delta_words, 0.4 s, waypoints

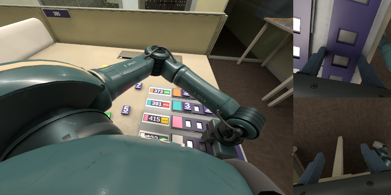R 570 347 111, 1 100 0, -18 0 -98, 72. L 234 436 118, 0 100 1, -18 1 -98, 63. Base. Head 42 49. Camera 458, 0 76 65, 100 0 0

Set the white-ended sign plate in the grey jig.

R left 1 away 1 tipaway 1 L tipaway 0 open 15 B500500500 E499500
